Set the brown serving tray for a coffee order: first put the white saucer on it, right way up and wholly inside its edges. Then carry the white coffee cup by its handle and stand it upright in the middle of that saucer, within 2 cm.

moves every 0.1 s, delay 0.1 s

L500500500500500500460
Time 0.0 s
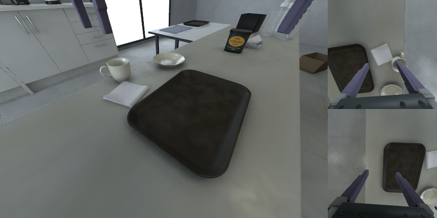C546 R539507275500600500424500565080e561464227 L462514322500600500424500565080e414463295

L503503502501501500460
L507509506501502500460
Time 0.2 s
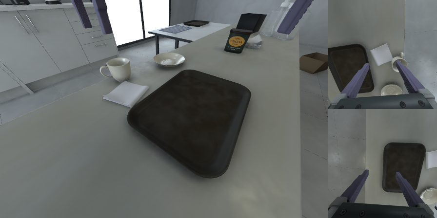C546 R539507275500600500424500565080e561464227 L462514322500600500424500565079e414463295

L515518514504504501460
L522527522507507503460
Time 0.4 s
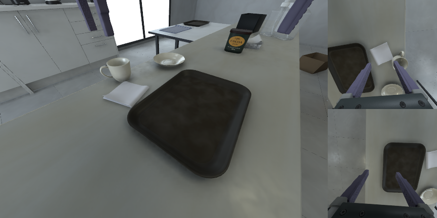C546 R539507275500600500424500565080e561464227 L463516323500600501425499566061e415463295

L527530526512512504460
L529528528516517506468
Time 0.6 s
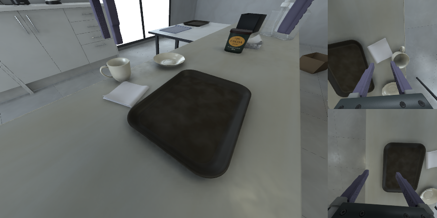C546 R539507275500600500424500565080e561464227 L468522328498600506429494570043e419464298

L528524528520521507500
L528521529522523507500
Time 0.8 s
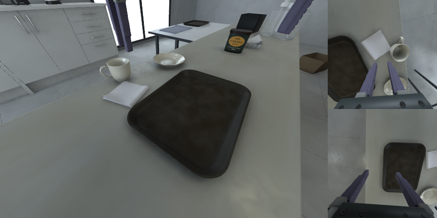C546 R539507275500600500424500565080e561464227 L474527333495598518439483577025e424465300

L527520529523524507500
L527519528523525507500
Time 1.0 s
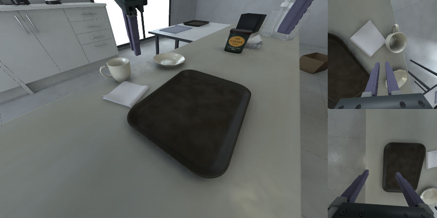C546 R539507275500600500424500565080e561464227 L479531339494594533452468582016e429466302

L528519528524525507500e521509505
L529518527524525508500
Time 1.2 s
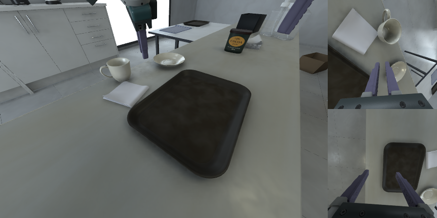C546 R539507275500600500424500565080e561464227 L484535344496588548468454583016e433468303

L530517528524524508500
L530517527523524507500
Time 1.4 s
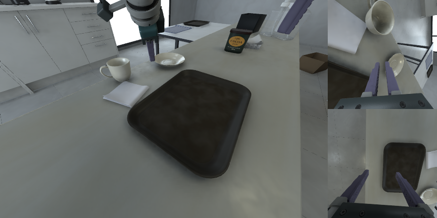C546 R539507275500600500424500565080e561464227 L490539350500579561484439578016e438470304

L527518526520521506500
L522520524516517505500
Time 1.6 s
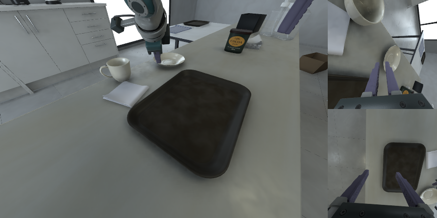C546 R539507275500600500424500565080e561464227 L495542355507569572499428569016e442473305

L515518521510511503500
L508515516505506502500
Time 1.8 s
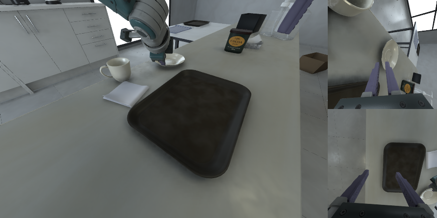C546 R539507275500600500424500565080e561464227 L500546360512562577508422562016e446477304

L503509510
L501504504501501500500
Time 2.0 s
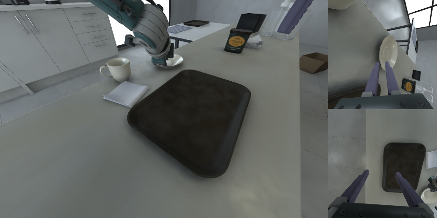C546 R539507275500600500424500565080e561464227 L501549363514561578511421560016e448480304

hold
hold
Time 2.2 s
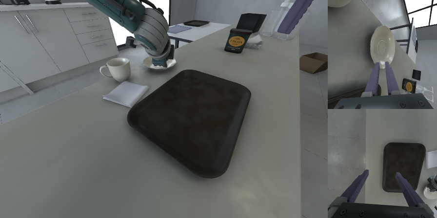C546 R539507275500600500424500565080e561464227 L501549363514560578511420559016e449480304

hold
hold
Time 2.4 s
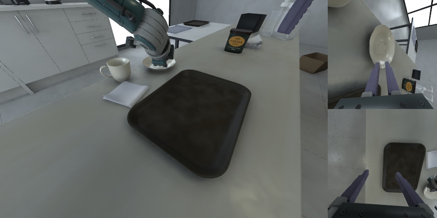C546 R539507275500600500424500565080e561464227 L501549363515560579511420559016e449481304

L499500499
L495500495500498500500
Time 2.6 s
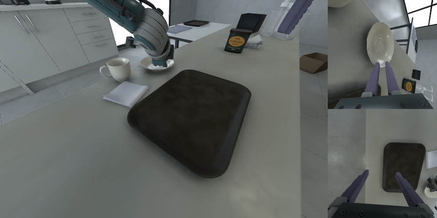C546 R539507275500600500424500565080e561464227 L501549363515560579511420559016e449480304

L490500489500495500500
L483500481500491500500
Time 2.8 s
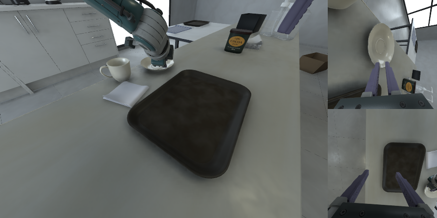C546 R539507275500600500424500565080e561464227 L500549362513560579510420559016e448480304

L478501474500488500500e494499500
L479501476500489500500
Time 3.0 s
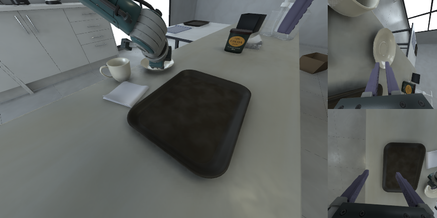C546 R539507275500600500424500565080e561464227 L496549358508560579506420560016e447481304

L485501483500492500500
L492500492
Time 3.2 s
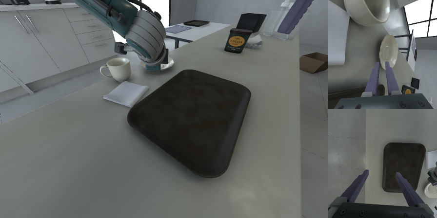C546 R539507275500600500424500565080e561464227 L492549353503560580502420560016e446480304

L497500497
hold
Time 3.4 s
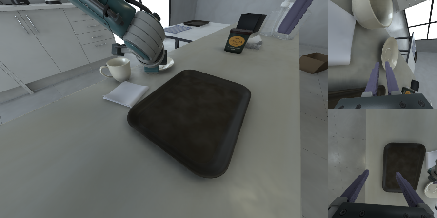C546 R539507275500600500424500565080e561464227 L491549352501560580501420560016e445481303

hold
L500503503
L500505507
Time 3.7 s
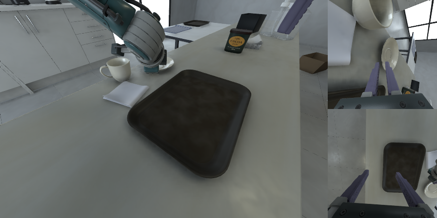C546 R539507275500600500424500565080e561464227 L491549352501560580501420560016e445481303

L500509512
L501512516
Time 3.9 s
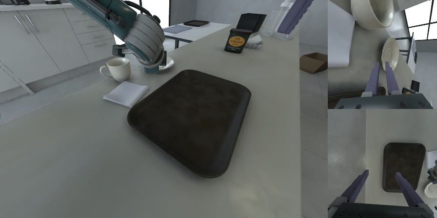C546 R539507275500600500424500565080e561464227 L491551354501560580501420560016e446481303

L501513516
L500511514
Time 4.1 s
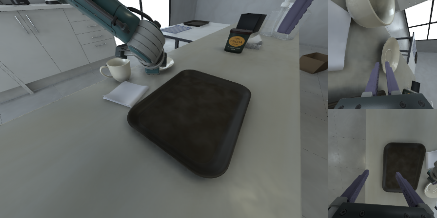C546 R539507275500600500424500565080e561464227 L491553357501560580501420560016e447482303

L500508510
L500505507500499500500
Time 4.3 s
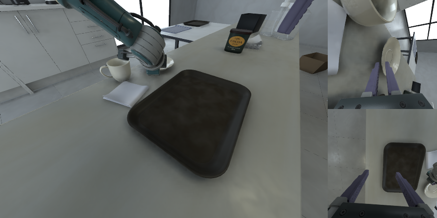C546 R539507275500600500424500565080e561464227 L491555360501560580501420560016e448484303

hold
hold
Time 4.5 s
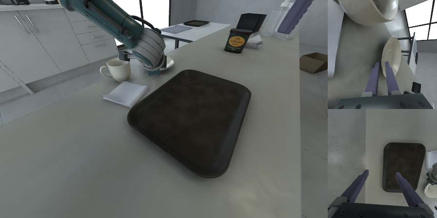C546 R539507275500600500424500565080e561464227 L491556361500560580500420560016e449485302

L499500500
L499500500500500500484
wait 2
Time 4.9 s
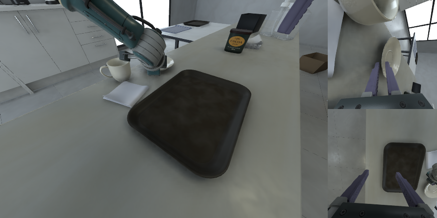C546 R539507275500600500424500565080e561464227 L491556361500560580500420560016e449485302

hold
hold
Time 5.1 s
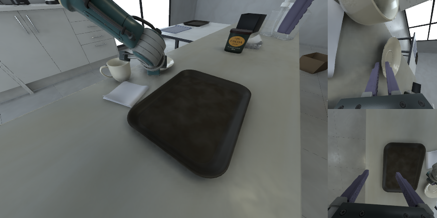C546 R539507275500600500424500565080e561464227 L491556361500560580500420560013e449485302

hold
hold
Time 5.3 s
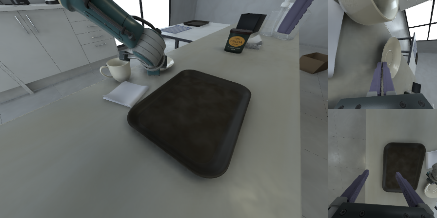C546 R539507275500600500424500565080e561464227 L491556361500560580500420560004e449485302

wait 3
L500496500
L500490499500501500500
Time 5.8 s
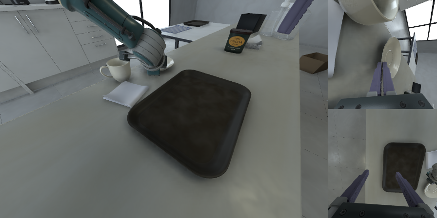C546 R539507275500600500424500565080e561464227 L491556361500560580500420560004e449485302

L502481496500503500500
L505476491500506500500
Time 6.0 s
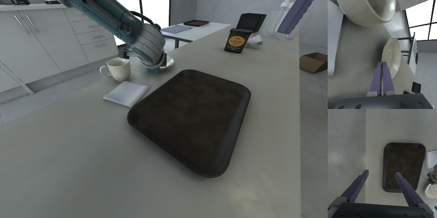C546 R539507275500600500424500565080e561464227 L491554360501561579501421561004e448484303

L511478477501514500500
L517484463501522500500e478486501
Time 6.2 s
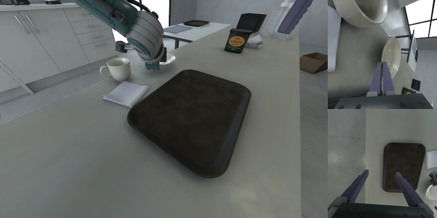C546 R539507275500600500424500565080e561464227 L492549358505561579504421561004e446481303

L522493448501529500500
L524497442500533500500
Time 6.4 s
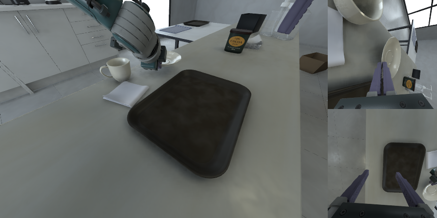C546 R539507275500600500424500565080e561464227 L496547350518560578514420559004e441478304

L526500437500535500500
L525501435500536500500
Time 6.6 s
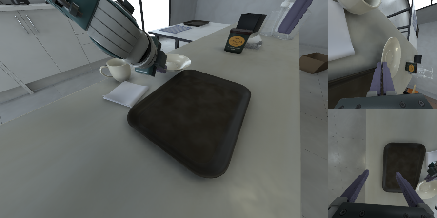C546 R539507275500600500424500565080e561464227 L501546338535561571527420554004e436477303

L525502436500535500500
L523503439500533500500
